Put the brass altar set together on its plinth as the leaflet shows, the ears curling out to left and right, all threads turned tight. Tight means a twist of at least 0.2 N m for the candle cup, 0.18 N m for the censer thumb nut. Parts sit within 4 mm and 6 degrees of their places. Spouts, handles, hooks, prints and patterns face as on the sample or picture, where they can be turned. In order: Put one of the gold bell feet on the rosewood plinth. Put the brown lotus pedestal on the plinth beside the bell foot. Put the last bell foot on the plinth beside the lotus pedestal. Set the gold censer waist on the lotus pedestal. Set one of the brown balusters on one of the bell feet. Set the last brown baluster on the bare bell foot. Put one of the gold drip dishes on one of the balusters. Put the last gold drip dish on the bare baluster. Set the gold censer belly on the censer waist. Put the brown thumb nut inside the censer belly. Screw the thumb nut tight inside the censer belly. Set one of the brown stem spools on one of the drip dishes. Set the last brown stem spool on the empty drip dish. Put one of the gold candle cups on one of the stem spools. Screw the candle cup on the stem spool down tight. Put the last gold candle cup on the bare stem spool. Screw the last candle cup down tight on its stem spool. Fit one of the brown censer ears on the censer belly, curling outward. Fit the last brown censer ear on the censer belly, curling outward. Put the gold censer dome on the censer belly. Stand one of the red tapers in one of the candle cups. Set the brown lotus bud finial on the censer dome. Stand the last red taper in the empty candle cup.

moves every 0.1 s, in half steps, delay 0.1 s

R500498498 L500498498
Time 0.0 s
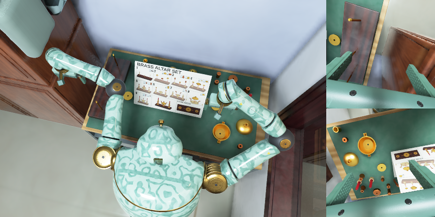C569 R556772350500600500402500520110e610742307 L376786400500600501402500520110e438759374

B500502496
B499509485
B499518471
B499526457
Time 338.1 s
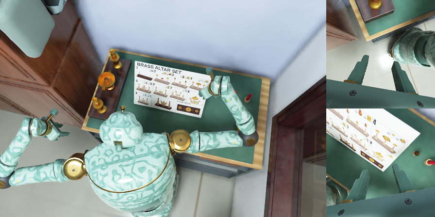C569 R545787381481594529584500554047e590781320 L370795336523595520566500425047e316778277

hold
hold
hold
hold
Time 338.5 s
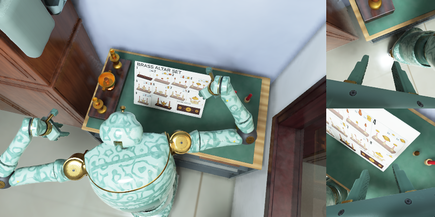C569 R545787381481594529584500554047e590783323 L370795336522595520566500425047e316778277

R512508503502494500500
R527520510502488502500
R545534516502482504500e501520466
R560546525504476504500e501524460
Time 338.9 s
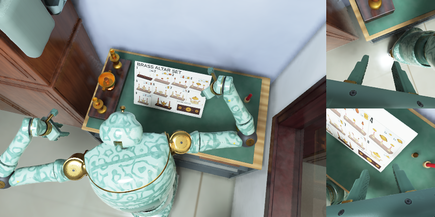C569 R550791383478593528579501561047e590786318 L369795336523595520566500425047e316778277

R567556533506472504500e499522466
R567562539506470506500
R560566549506468506500
R549570558506468506500
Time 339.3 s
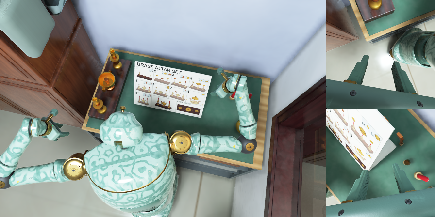C569 R564805392467591526563501577047e590789314 L370795336523595520566500425047e316778277

R527570566506468506500
R506570574507468508500
R484566579507468508500
R470562579507470508500
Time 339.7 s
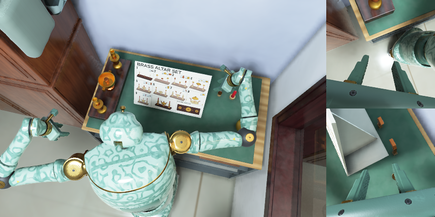C569 R567818405458588521545500589047e590787321 L370795336522595520566500425047e316778277

R460552571505474508500
R457544560503478508500
R463532545502482506500
R474520528502488502500
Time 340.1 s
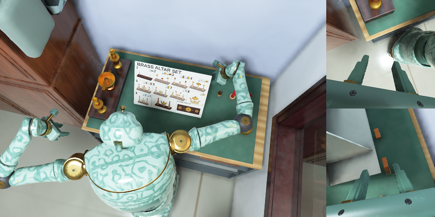C569 R559829419449585514528501596047e587784337 L370795336522595520566500425047e316778277

R487508513502494500500
hold
hold
hold
R500510500500500502483
